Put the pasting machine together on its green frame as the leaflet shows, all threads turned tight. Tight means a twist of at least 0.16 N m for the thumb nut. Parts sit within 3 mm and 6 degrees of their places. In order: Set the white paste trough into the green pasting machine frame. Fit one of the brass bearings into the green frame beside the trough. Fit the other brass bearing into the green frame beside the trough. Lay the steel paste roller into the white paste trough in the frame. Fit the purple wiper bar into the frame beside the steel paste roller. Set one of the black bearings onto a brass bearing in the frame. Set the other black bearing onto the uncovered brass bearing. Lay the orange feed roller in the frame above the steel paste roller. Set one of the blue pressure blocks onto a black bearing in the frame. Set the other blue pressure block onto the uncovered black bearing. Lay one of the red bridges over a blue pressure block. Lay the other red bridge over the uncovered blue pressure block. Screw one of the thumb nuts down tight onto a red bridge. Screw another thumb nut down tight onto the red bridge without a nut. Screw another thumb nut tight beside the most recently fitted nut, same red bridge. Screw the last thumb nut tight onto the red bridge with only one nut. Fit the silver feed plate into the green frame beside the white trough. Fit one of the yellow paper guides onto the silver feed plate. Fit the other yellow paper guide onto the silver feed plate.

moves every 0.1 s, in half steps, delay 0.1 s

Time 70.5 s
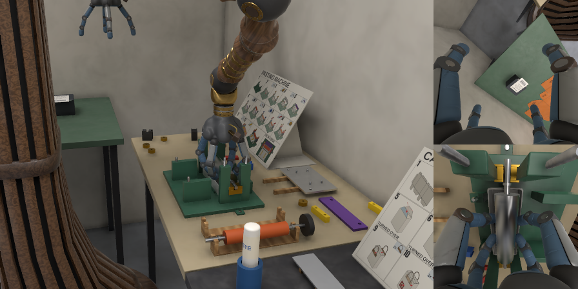C521 R508640551500600498410501543059t500460677i540505677m505538676r461496676e524509469 L383560732500600500531500405195t500610679i610500679m500390679r390500679e475470691

R503508497t500486503i513494503m494516504r485505503
Rt500490502i509495502m495514504r486503503
Rt500496501i504498501m497508503r492500503
Rt500506498i494501498m499497500r503498500
Rt500515496i484501496m500488497r512497497
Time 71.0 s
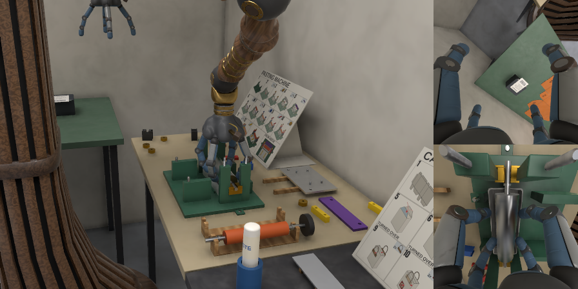C521 R508640551500600498410501543083t500445680i552498679m500547678r454503677e524508469 L383560732500600500531500405195t500610679i610500679m500390679r390500679e476470691

Rt500520494i475501492m500478493r521498493
Ri479500493
Rt500512496i488498496m497488496r511501497
Rt500507498i495495499m495495499r505502500
R498500494t500503499i500494500m494500500r500503501
